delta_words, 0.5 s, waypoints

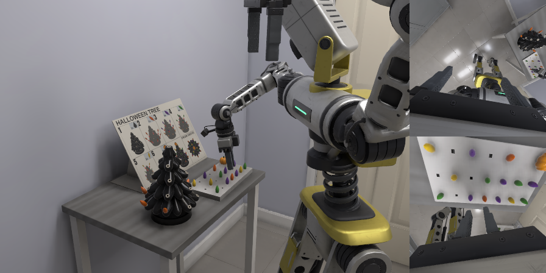R 98 573 1292, 18 98 -3, 21 -1 98, 26. L 104 78 691, 0 100 0, -14 0 99, 110. Base. Camera 669, 0 34 94, 100 0 0

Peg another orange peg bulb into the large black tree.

R right 10 down 15 away 20 tipaway 0 L down 1 B500500500
